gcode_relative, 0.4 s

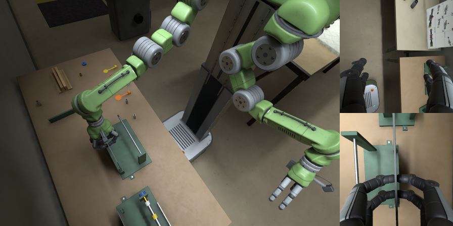R 649 -19 164, 4 26 -97, 100 -8 1, 0, tips 18 -7 131, 18 7 131, -18 7 131, -18 -7 131. L 218 589 260, 43 27 -86, 90 -13 41, 126, tips 18 74 147, 18 -74 147, -18 -74 147, -18 74 147. Base. Camera 676 320 948, -39 -33 -86, -78 62 12

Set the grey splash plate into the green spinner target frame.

T1 G91 G1 X0.4 Y0.1 Z-7.1
